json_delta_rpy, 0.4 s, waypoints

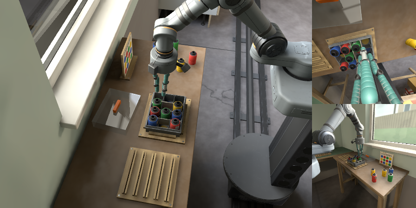R 590 125 121, 1 0 -100, 50 -87 0, 24. Base. Camera 473 953 1046, 11 -63 -77, -98 -18 1

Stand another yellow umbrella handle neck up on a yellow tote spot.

{"arm": {"position": {"x": -27.6, "y": -141.3, "z": -5.4}, "rotation": {"roll": -0.5, "pitch": -0.1, "yaw": -0.1}, "grip": 0.26}, "base": {"forward": 0.0, "left": 0.2, "turn_left": 0.0}}
